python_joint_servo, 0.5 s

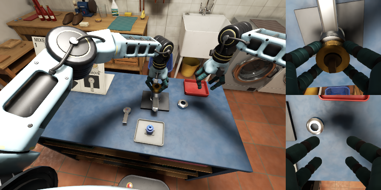R joints 107 38 -109 80 -76 85 -53, 550 -214 1042, 0 0 -100, 4 -100 0, 38, tips 19 -28 131, 19 27 131, -19 27 131, -19 -27 131. L joints 105 -1 -124 56 -58 72 132, 559 6 978, 0 0 -100, 9 100 0, 28, tips 20 21 129, 19 -24 130, -19 -21 130, -19 20 130. Torso joints 738. Base. Head 9 51. Camera 130 10 1432, 62 10 -78, 16 -99 0
right.servo_j([1.868, 0.665, -1.895, 1.404, -1.320, 1.479, -0.924])
right.gripper.move(0.038)
right.move_thumb(0.019, -0.028, 0.131)
right.move_index(0.019, 0.027, 0.131)
right.move_middle(-0.019, 0.027, 0.131)
right.move_ring(-0.019, -0.027, 0.131)
left.servo_j([1.826, -0.017, -2.158, 0.981, -1.011, 1.251, 2.310])
left.gripper.move(0.028)
left.move_thumb(0.020, 0.021, 0.129)
left.move_index(0.019, -0.024, 0.130)
left.move_middle(-0.019, -0.021, 0.130)
left.move_ring(-0.019, 0.020, 0.130)
torso.move(0.738)
base.move(0.000, 0.000, 0.000)
head.move(0.157, 0.888)

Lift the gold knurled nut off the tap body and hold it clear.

right.servo_j([1.868, 0.666, -1.895, 1.405, -1.320, 1.479, -0.923])
right.move_thumb(0.019, -0.027, 0.131)
left.servo_j([1.840, -0.027, -2.180, 0.970, -0.971, 1.256, 2.616])
left.gripper.move(0.013)
left.move_thumb(0.018, 0.003, 0.122)
left.move_index(0.020, 0.011, 0.113)
left.move_middle(-0.018, 0.010, 0.114)
left.move_ring(-0.018, -0.009, 0.115)
